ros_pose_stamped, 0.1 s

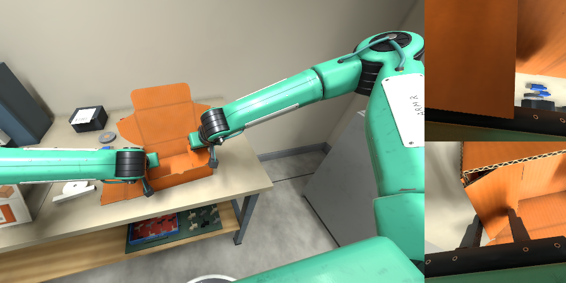R 582 -82 73, 49 15 -86, -14 99 9, 41. L 593 126 30, 66 3 -75, -5 100 -1, 3. Base. Camera 135 -19 528, 71 -17 -69, -23 -97 0
right_pose: {position: {x: 0.5823, y: -0.0822, z: 0.0732}, orientation: {x: -0.059, y: 0.962, z: 0.060, w: 0.261}}
right_gripper: {position: 0.0413}
left_pose: {position: {x: 0.5930, y: 0.1259, z: 0.0298}, orientation: {x: -0.025, y: 0.934, z: 0.007, w: 0.356}}
left_gripper: {position: 0.0027}
base: {forward: 0.0000, left: 0.0000, turn_left: 0.000}

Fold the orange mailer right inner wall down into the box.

right_pose: {position: {x: 0.5826, y: -0.0811, z: 0.0727}, orientation: {x: -0.060, y: 0.962, z: 0.062, w: 0.261}}
right_gripper: {position: 0.0402}
left_pose: {position: {x: 0.5869, y: 0.1238, z: 0.0187}, orientation: {x: -0.021, y: 0.951, z: 0.005, w: 0.309}}
left_gripper: {position: 0.0004}
base: {forward: -0.0001, left: 0.0000, turn_left: 0.000}
